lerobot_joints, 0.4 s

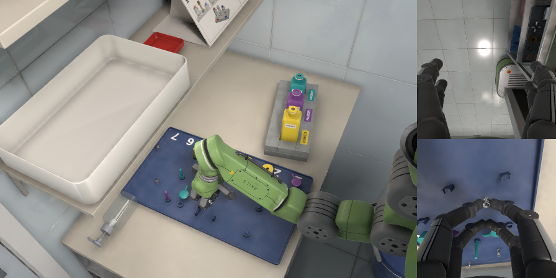R joints -6 -2 56 66 122 142 48, 557 -154 883, 17 -2 -98, 14 99 0, 6, tips 18 -11 147, 18 12 147, -18 5 146, -18 -8 146. L joints 23 -17 86 41 56 -143 124, 468 360 883, 0 0 -100, 0 -100 0, 126, tips 18 74 147, 18 -74 147, -18 -74 147, -18 74 147. Torso joints 663. Base. Camera 189 321 1873, 37 -52 -77, -86 -51 -7
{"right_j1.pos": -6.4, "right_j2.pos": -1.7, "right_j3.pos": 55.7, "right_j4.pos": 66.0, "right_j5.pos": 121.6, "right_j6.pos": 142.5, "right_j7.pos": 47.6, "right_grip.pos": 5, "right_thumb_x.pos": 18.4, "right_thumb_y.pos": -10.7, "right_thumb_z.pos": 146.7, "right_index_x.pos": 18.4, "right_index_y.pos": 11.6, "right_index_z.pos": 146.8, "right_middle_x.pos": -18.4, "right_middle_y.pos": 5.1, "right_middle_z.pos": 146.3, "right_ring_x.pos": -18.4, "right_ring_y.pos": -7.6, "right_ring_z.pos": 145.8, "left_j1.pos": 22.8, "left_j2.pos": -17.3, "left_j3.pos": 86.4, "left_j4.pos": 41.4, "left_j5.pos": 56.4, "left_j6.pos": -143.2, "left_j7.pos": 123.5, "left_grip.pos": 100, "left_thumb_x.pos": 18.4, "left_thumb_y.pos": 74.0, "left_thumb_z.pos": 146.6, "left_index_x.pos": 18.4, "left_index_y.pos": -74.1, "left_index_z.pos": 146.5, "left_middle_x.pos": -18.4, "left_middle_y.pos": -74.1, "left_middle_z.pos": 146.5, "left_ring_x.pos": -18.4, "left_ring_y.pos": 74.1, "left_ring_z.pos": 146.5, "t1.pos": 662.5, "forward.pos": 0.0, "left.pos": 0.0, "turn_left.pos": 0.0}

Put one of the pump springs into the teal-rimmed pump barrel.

{"right_j1.pos": 3.1, "right_j2.pos": -4.9, "right_j3.pos": 66.1, "right_j4.pos": 62.1, "right_j5.pos": 118.6, "right_j6.pos": 149.1, "right_j7.pos": 30.7, "right_grip.pos": 0, "right_thumb_x.pos": 18.4, "right_thumb_y.pos": -6.8, "right_thumb_z.pos": 145.3, "right_index_x.pos": 18.4, "right_index_y.pos": 5.2, "right_index_z.pos": 144.6, "right_middle_x.pos": -18.4, "right_middle_y.pos": 1.9, "right_middle_z.pos": 144.8, "right_ring_x.pos": -18.4, "right_ring_y.pos": -4.4, "right_ring_z.pos": 144.4, "left_j1.pos": 22.8, "left_j2.pos": -17.2, "left_j3.pos": 86.4, "left_j4.pos": 41.4, "left_j5.pos": 56.4, "left_j6.pos": -143.2, "left_j7.pos": 123.6, "left_grip.pos": 100, "left_thumb_x.pos": 18.4, "left_thumb_y.pos": 74.0, "left_thumb_z.pos": 146.6, "left_index_x.pos": 18.4, "left_index_y.pos": -74.1, "left_index_z.pos": 146.5, "left_middle_x.pos": -18.4, "left_middle_y.pos": -74.1, "left_middle_z.pos": 146.5, "left_ring_x.pos": -18.4, "left_ring_y.pos": 74.1, "left_ring_z.pos": 146.5, "t1.pos": 662.5, "forward.pos": 0.0, "left.pos": 0.1, "turn_left.pos": 0.0}
